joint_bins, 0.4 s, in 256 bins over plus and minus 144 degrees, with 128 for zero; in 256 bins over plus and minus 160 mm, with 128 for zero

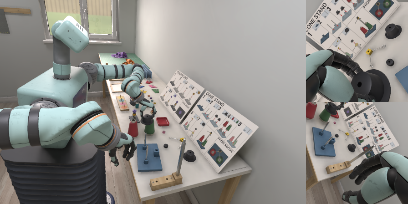R joints 72 132 -57 131 156 -61 -16, 330 -337 312, 0 0 -100, 70 72 0, 22, tips 13 22 105, 20 57 105, 5 57 105. L joints 83 52 -67 134 103 -134 157, 417 109 182, 0 1 -100, -97 -23 0, 38, tips 13 -12 105, 20 -62 105, 5 -63 105. Torso joints 235. Base. Camera 377 -724 701, 7 89 -46, 100 -3 8

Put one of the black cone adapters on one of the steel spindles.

128 128 128 128 128 128 128 71 128 128 128 128 128 128 128 128 128 130 118 126 123 126 128 127 75 128 128 128 128 128 128 128 128 128 127 128 128 128
